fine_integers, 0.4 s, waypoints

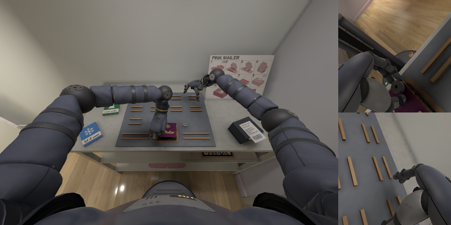R 680 -151 90, 1 1 -100, 71 70 2, 96, tips 15 -9 124, 24 102 126, 6 102 125, -10 40 66, -21 39 59. L 412 66 72, 0 0 -100, 95 -31 0, 29, tips 15 -25 124, 23 -69 126, 6 -68 125, -10 -43 56, -22 -42 51. Base. Head 0 52. Camera 126 -1 616, 61 0 -79, 0 -100 0
67972,-15130,9003,12077,28983,254,9596,1550,-885,12409,2375,10197,12559,643,10226,12508,-1017,4002,6608,-2124,3896,5936,41157,6640,7187,25430,18412,34,2888,1505,-2466,12443,2299,-6887,12559,590,-6821,12520,-1026,-4310,5588,-2209,-4213,5070,0,0,0,-10,9093

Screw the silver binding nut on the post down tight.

67942,-15047,9052,12104,28974,222,9594,1557,-880,12414,2373,10227,12563,639,10207,12505,-1021,4002,6622,-2086,3900,5938,41144,6633,7327,15311,27388,-3,3033,1539,-2386,12440,2357,-7037,12556,589,-6932,12522,-1019,-4171,6230,-2103,-3893,5731,-1,0,-1,-7,9070
